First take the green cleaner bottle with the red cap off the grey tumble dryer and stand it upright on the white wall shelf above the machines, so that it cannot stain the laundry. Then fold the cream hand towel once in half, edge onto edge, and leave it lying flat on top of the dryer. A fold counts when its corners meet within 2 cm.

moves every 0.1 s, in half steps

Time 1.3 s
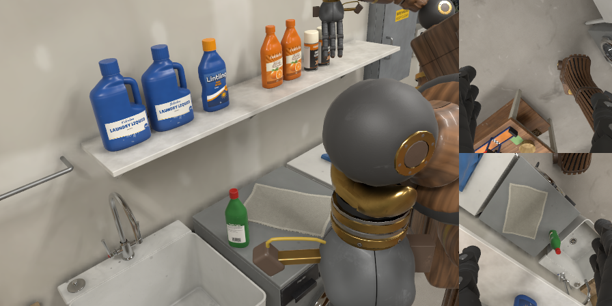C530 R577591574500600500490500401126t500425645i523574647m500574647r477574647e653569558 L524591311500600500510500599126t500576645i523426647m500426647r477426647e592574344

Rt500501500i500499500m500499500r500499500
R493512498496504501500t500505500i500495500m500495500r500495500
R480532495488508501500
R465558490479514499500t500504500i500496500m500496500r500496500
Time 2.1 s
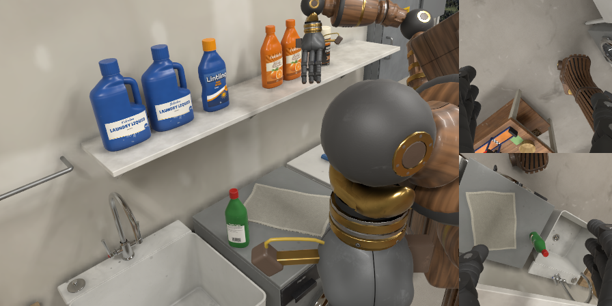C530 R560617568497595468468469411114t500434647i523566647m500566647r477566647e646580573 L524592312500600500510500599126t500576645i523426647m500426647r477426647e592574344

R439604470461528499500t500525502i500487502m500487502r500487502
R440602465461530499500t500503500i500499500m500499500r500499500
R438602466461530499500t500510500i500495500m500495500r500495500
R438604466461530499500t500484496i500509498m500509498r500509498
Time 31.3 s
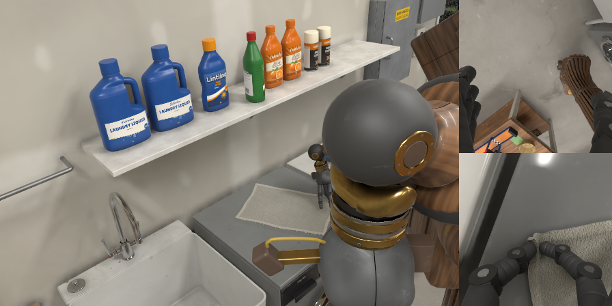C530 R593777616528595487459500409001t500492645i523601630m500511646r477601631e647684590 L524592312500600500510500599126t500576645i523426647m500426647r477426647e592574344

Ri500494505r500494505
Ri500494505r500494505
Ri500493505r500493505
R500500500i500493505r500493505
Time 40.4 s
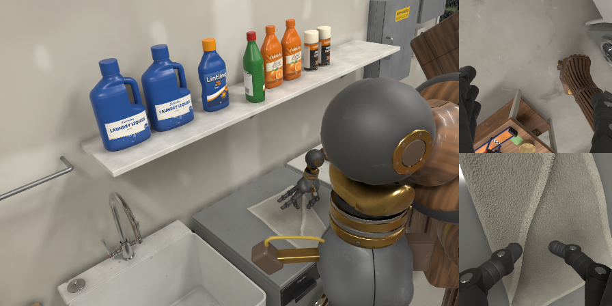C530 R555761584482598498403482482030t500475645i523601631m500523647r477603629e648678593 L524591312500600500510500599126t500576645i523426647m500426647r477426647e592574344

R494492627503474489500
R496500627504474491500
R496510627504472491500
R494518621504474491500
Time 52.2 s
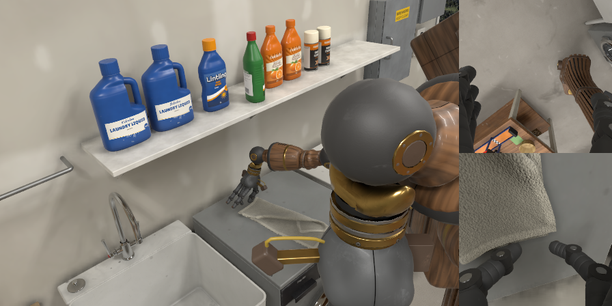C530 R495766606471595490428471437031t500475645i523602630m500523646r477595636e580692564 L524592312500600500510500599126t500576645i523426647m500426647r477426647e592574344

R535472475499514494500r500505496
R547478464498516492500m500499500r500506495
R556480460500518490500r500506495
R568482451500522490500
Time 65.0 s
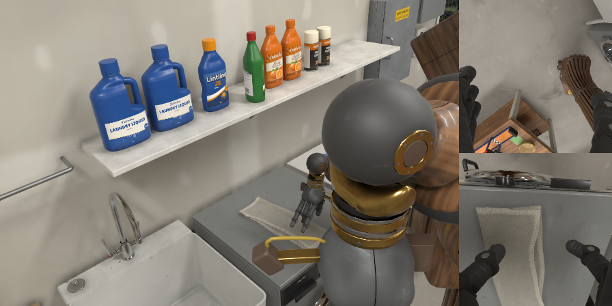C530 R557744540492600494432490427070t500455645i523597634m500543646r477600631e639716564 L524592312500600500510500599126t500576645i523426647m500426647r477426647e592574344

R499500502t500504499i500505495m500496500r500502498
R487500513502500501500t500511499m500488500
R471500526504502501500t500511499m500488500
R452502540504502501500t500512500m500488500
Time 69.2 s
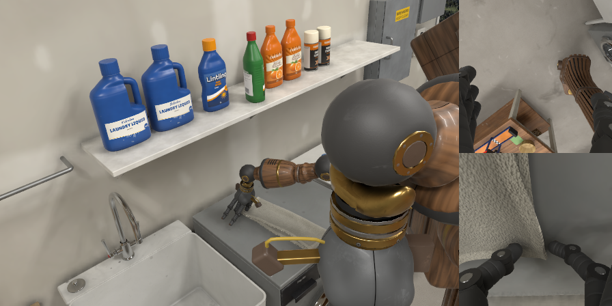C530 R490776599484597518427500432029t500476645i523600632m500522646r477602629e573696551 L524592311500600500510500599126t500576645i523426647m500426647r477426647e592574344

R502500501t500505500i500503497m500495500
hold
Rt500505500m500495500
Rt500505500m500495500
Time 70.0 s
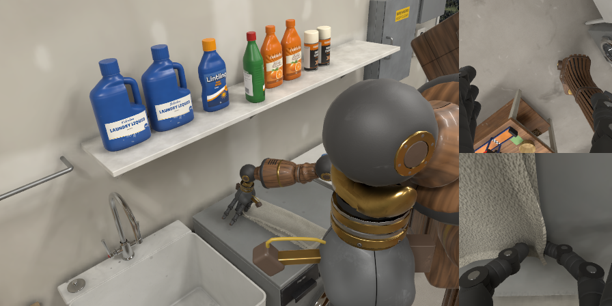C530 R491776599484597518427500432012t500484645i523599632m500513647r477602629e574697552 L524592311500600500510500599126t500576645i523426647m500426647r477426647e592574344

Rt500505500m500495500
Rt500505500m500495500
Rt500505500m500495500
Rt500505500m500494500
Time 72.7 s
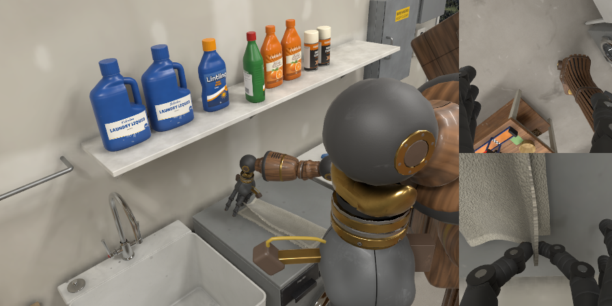C530 R491766601484597517427500432000t500489646i523578645m500507648r477582644e577698554 L524591312500600500510500599126t500576645i523426647m500426647r477426647e592574344

R491526513
R493528512
R496526509502502501500
R497522505
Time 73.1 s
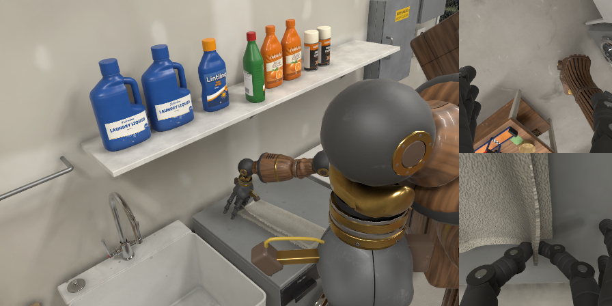C530 R489772603484597518426500432000t500489646i523578645m500507648r477582644e572692553 L524592312500600500510500599126t500576645i523426647m500426647r477426647e592574344

R499516502500500502500
R500508500
hold
hold
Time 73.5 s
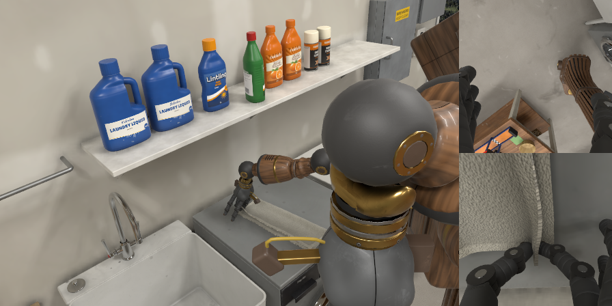C530 R489774603483597518426500432000t500489646i523578645m500507648r477582644e570690553 L524592312500600500510500599126t500576645i523426647m500426647r477426647e592574344

hold
R500498500t500514493i500502499m500479488r500502499
R500496500t500495499i500512494m500501497r500509494
R500494500t500474500i500514492m500527500r500512492
R500492502t500467499i500517489m500535499r500517488
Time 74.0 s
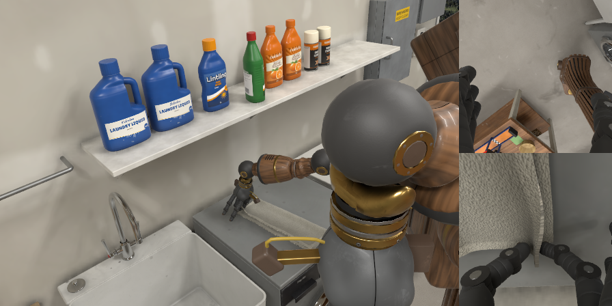C530 R489774603483597518426500432020t500479646i523589640m500517647r477591638e570691553 L524592312500600500510500599126t500576645i523426647m500426647r477426647e592574344

R500488502t500469499i500513491m500534500
R502482500t500482499i500511492m500519499r500509493
R502460500495500495500i500507494
R500436502489500490500m500502500r500502498
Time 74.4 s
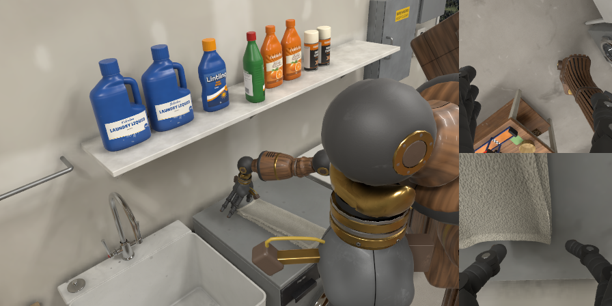C530 R489767604485598516427500432069t500456645i523601631m500543647r477602630e572692554 L524591312500600500510500599126t500576645i523426647m500426647r477426647e592574344

R504416509485500487500
R513410513484500483500
R518418516484500485500i500502498r500502498
R521434518487500489500
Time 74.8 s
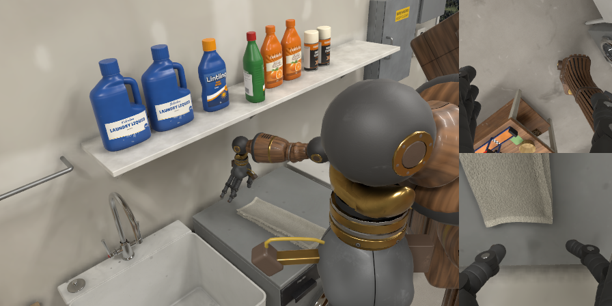C530 R492750606495600505427500432070t500456645i523598633m500543647r477600631e567681559 L524592312500600500510500599126t500576645i523426647m500426647r477426647e592574344

R520452516490500492500i500502498
R517466512494500493500
R510484508i500502498
hold
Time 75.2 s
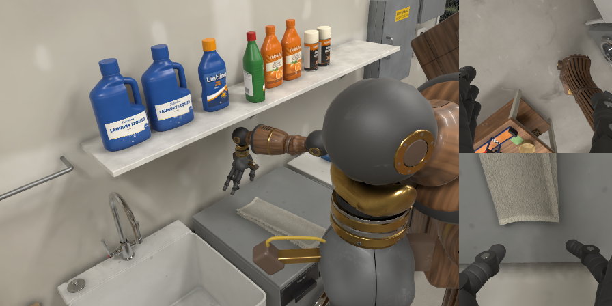C530 R495744609499600501427500432070t500456645i523596635m500543647r477600631e567676561 L524591312500600500510500599126t500576645i523426647m500426647r477426647e592574344

Ri500504497
R500498498
hold
Ri500504496
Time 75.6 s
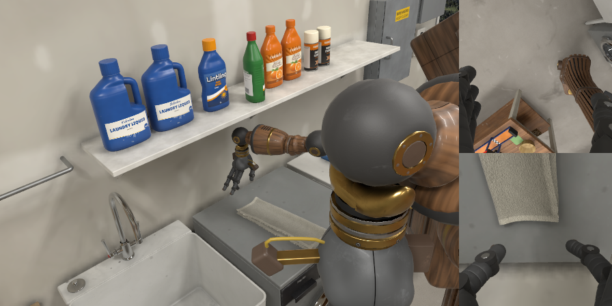C530 R494743608499600501427500432070t500456645i523599632m500543647r477600631e567676561 L524592312500600500510500599126t500576645i523426647m500426647r477426647e592574344

Ri500504496
hold
hold
hold
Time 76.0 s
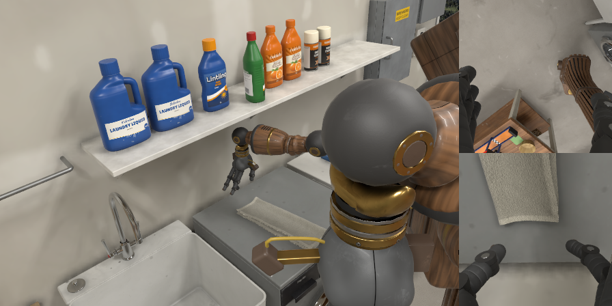C530 R494744608499600501427500432070t500456645i523599633m500543647r477601631e567676561 L524592312500600500510500599126t500576645i523426647m500426647r477426647e592574344

hold
hold
hold
hold
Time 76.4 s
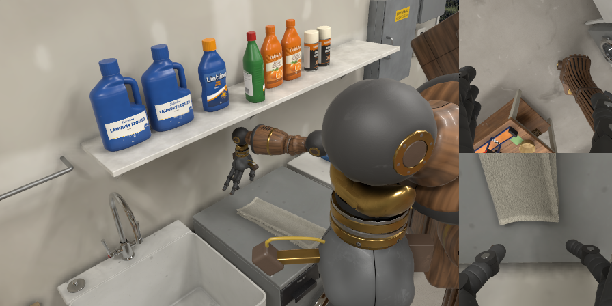C530 R494744608499600501427500432070t500456645i523599633m500543647r477601631e567676561 L524591312500600500510500599126t500576645i523426647m500426647r477426647e592574344

done
